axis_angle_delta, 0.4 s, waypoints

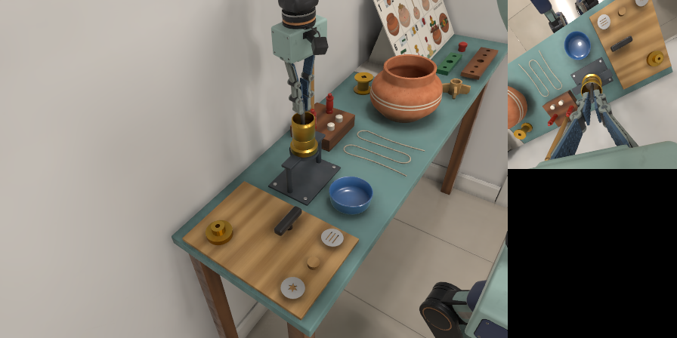R 552 -67 231, 0 0 -100, 23 97 0, 9. Base. Camera 123 541 724, 52 -52 -67, -77 -63 -11

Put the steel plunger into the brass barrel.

gripper: 3.0
